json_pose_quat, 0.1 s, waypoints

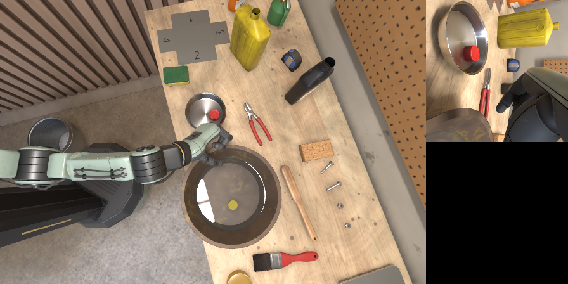R 492 -628 118, 9 -69 -72, 99 16 -3, 43, tips 20 13 148, 19 98 150, 8 53 89, -13 49 80. Camera 391 -636 768, 16 7 -98, 49 -87 2
{"arm": {"position": [0.492, -0.628, 0.118], "rotation": [0.275, 0.596, 0.710, -0.255], "gripper": 0.043, "thumb": [0.020, 0.013, 0.148], "index": [0.019, 0.098, 0.150], "middle": [0.008, 0.053, 0.089], "ring": [-0.013, 0.049, 0.080]}}

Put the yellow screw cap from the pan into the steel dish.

{"arm": {"position": [0.453, -0.662, 0.119], "rotation": [0.270, 0.612, 0.694, -0.267], "gripper": 0.044, "thumb": [0.019, 0.013, 0.149], "middle": [0.008, 0.052, 0.089]}}
